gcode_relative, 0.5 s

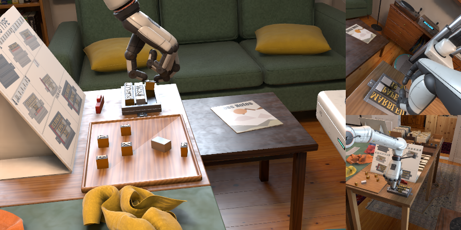R 602 -167 55, 19 1 -98, -97 -12 -19, 6, tips 24 47 155, 25 85 157, 9 64 89, -14 61 80, -31 59 72. Camera 503 997 474, 4 -91 -40, -100 -2 -5

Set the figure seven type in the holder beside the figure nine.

G91 G1 X-0.8 Y-5.4 Z-18.1 A1.1 B1.4 C-3.0 S0.0
